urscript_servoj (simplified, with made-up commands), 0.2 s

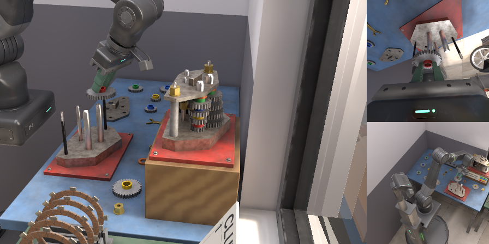R joints 17 37 81 3 92 5, 432 -167 195, -46 20 -87, -38 -92 -1, 23. Torso joints 472. Base. Camera 748 -1104 566, -10 90 -44, 99 12 3
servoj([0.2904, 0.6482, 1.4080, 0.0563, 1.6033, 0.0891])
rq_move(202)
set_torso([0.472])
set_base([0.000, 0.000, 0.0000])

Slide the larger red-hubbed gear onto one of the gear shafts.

servoj([0.2984, 0.6690, 1.4299, 0.0289, 1.5687, 0.0560])
rq_move(255)
set_base([0.000, 0.000, -0.0005])
